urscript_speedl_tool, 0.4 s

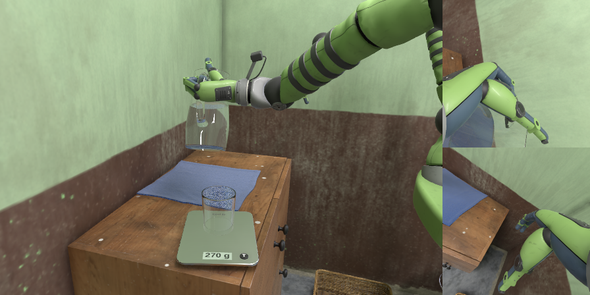R 283 187 1301, 0 100 0, -95 0 31, 118, tips 15 -28 141, 23 111 144, 6 111 144. L -89 64 845, -64 -17 74, 76 -25 60, 46, tips 40 31 137, 18 -29 75, 4 -30 65. Camera 421, 0 29 96, 100 -1 0

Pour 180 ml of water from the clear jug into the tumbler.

speedl(in_tool([0.001, 0.000, 0.000, 0.00, 0.00, 0.00]), a=5) # right
rq_move(0) # right
set_thumb([0.000, 0.000, 0.000]) # right
set_index([0.000, 0.000, 0.000]) # right
set_middle([0.000, 0.000, 0.000]) # right
speedl(in_tool([0.062, -0.134, -0.158, -0.09, -0.11, 0.10]), a=5) # left
rq_move(188) # left
set_thumb([0.000, 0.000, 0.000]) # left
set_index([0.000, 0.000, 0.000]) # left
set_middle([0.000, 0.000, 0.000]) # left
